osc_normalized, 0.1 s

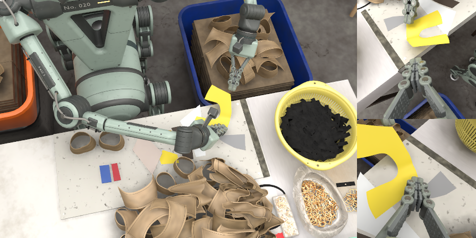R 463 341 745, -31 61 -73, 89 46 1, 0. L 325 412 773, 58 -30 -76, -46 -89 0, 0. Camera 897 81 1897, -39 10 -91, 21 98 2

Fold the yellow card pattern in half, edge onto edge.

[-0.003, 0.002, 0.025, 0.000, 0.000, 0.000, 1.00, -0.002, -0.001, -0.009, 0.000, 0.000, 0.000, 1.00]
